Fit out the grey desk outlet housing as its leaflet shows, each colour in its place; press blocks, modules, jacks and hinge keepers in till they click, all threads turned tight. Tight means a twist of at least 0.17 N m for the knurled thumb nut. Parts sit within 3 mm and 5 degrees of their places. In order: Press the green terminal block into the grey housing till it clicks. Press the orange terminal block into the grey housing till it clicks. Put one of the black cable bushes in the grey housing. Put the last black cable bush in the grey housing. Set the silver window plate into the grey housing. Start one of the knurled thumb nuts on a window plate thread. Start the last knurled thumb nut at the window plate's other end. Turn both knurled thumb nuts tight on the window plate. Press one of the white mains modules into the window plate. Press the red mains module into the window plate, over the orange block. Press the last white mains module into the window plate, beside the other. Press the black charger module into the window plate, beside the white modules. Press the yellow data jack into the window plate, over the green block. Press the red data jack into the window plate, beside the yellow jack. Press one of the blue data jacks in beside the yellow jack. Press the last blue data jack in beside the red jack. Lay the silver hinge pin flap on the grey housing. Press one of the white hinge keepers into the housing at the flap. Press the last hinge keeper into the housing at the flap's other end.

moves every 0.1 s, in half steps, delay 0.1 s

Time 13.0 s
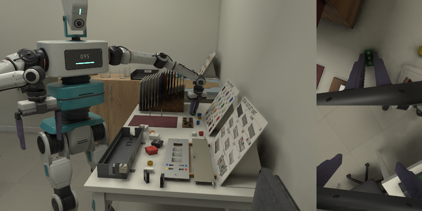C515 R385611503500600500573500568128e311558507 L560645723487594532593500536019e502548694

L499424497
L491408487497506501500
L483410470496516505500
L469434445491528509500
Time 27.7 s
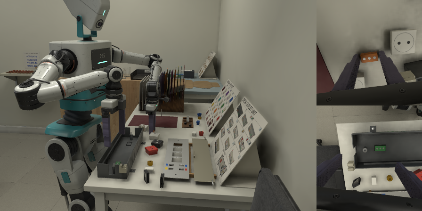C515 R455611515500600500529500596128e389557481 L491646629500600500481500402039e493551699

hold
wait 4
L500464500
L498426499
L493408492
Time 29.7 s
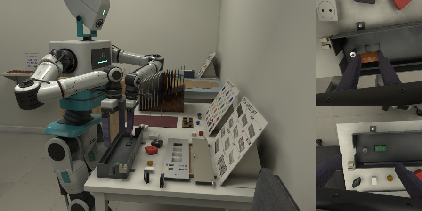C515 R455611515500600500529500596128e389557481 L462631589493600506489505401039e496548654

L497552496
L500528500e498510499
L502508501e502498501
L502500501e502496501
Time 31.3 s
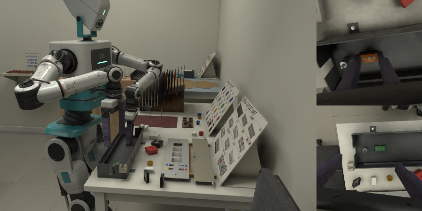C515 R454611515500600500529500596128e389557481 L461644588492600506489505401039e493556651

L503506499491500487500
L500506500493500492500
hold
hold
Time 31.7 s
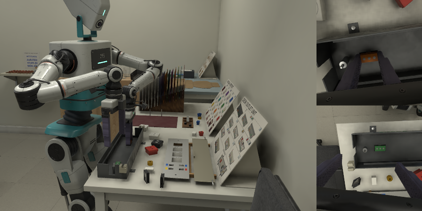C515 R455611515500600500529500596128e389557481 L461644588500600500490500401039e494556652

L500516500
L500526500
L500528500
hold
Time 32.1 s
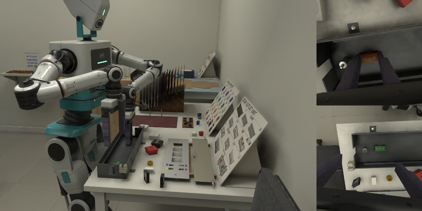C515 R454610515500600500529500596128e389557481 L461645588500600500489500401039e494556652

hold
hold
L500510500
L500496500
L500494500
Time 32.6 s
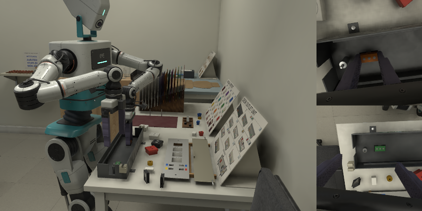C515 R454611515500600500529500596128e389558481 L461645588500600500489500401039e494556652

hold
hold
hold
L500492500500500500511
hold
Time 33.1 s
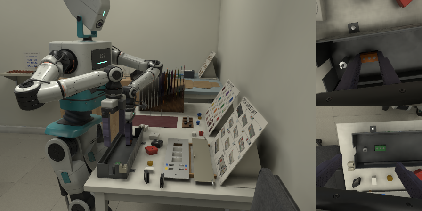C515 R455611515500600500529500596128e389557481 L461645588500600500489500401039e494556652

hold
hold
hold
L500502500
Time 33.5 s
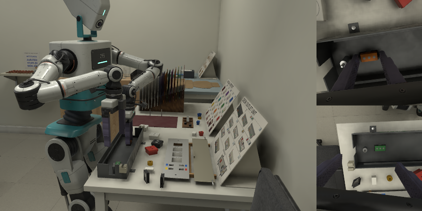C515 R455611515500600500529500596128e389557481 L461643588500600500489500401050e494556652

hold
hold
hold
R532508484500528500460 L500476500
R565518467500556500460 L501448503
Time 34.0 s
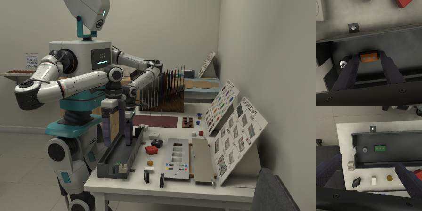C515 R455611515500600500529500596128e389557481 L461643588500600500490500401050e494556652

R582524457500570500460 L510424516
R589526454500576500500 L518416533e517444539
R590524455498580499460 L531430559
R591524453498580499460 L543454581
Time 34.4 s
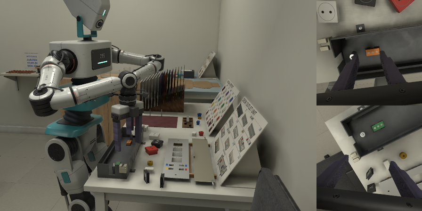C515 R471615507499600501571500571088e401564485 L463628591500600500489500401050e497547657

R593526454498580499460 L549474592
R591528453496580498476 L550484595
R583534456496574498500 L552486596
R574540462497564496500 L552488596
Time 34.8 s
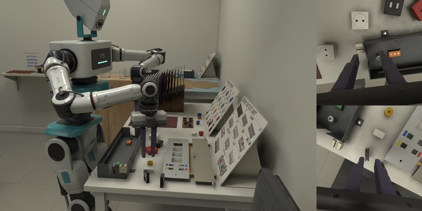C515 R491621496499600501599501517025e418567492 L473621610500600499489499401050e498541681

R552544474497544496500 L552488596e468482609
R529540485496524498500 L552488596e460484603
R512524493 L550486595e452490601
R504508495499502497500 L551486598e445488591
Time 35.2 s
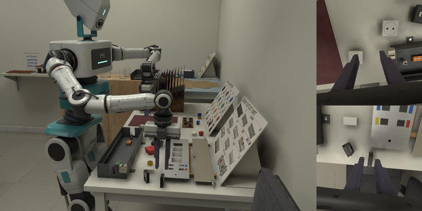C515 R502630491499600501598501482025e428568499 L485618631500600499489499401050e491538706

L551488598
L552488596
L550488590
L546488584
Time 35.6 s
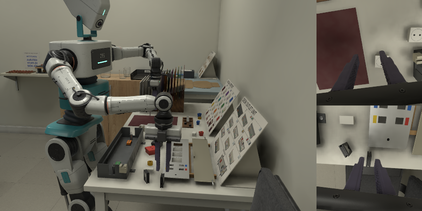C515 R503631490500600500598500482025e428569499 L496615653500600499489499401050e477536725

L538490569
L528494549
L515496525
hold
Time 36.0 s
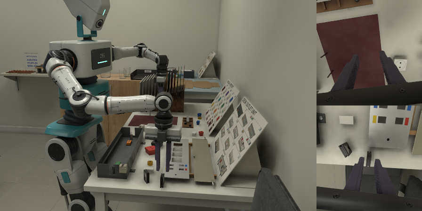C515 R503631490500600500598500482025e428569499 L504613668500600500489500401050e468537734

hold
L500500500
R500502500
R498516495500498500500
